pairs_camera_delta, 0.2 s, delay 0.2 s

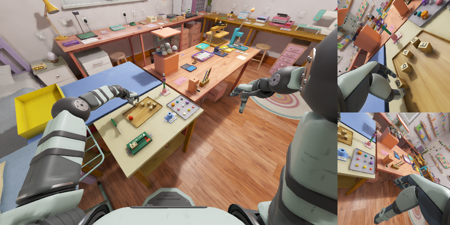R 294 -44 489, 0 64 77, 0 -77 64, 81, tips 13 -10 103, 18 89 104, 3 90 105, -11 90 102. L -236 -68 807, -1 64 77, -45 69 -57, 21, tips 12 -16 104, 13 -63 105, 5 -36 62, -9 -34 55. Camera 617, 0 -64 -77

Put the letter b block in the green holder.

R: position x=+0 y=+0 z=+0 rotation rx=+0.0 ry=+0.0 rz=+0.1 | L: position x=+0 y=+5 z=+7 rotation rx=+0.4 ry=+0.0 rz=+0.0 grip=-11 thumb thumb_x=+0 thumb_y=-8 thumb_z=+0 index index_x=+0 index_y=+9 index_z=+0 middle middle_x=+0 middle_y=+0 middle_z=-1 ring ring_x=+0 ring_y=+0 ring_z=+0
